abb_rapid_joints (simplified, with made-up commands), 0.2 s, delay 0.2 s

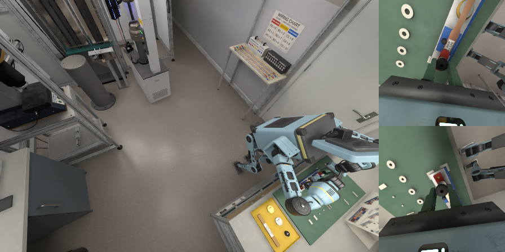R joints 126 38 -84 131 98 -94 -164, 365 -127 915, 0 -1 -100, -98 22 -1, 28. L joints 130 34 -91 130 -83 88 -163, 363 105 899, 0 1 -100, -98 -19 -1, 27. Torso joints 342. Base. Camera 24 -1031 1997, -42 26 -87, 46 89 5
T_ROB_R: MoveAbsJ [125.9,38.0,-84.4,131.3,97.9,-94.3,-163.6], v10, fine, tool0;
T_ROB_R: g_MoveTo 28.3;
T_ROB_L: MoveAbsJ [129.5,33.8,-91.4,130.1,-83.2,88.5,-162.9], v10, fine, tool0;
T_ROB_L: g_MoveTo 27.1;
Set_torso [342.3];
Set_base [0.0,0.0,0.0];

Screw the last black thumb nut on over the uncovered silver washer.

T_ROB_R: MoveAbsJ [124.5,38.4,-84.9,131.6,96.4,-93.2,-163.8], v50, fine, tool0;
T_ROB_R: g_MoveTo 0.0;
T_ROB_L: MoveAbsJ [129.4,33.8,-91.6,130.2,-83.4,88.5,-162.7], v10, fine, tool0;
T_ROB_L: g_MoveTo 0.5;
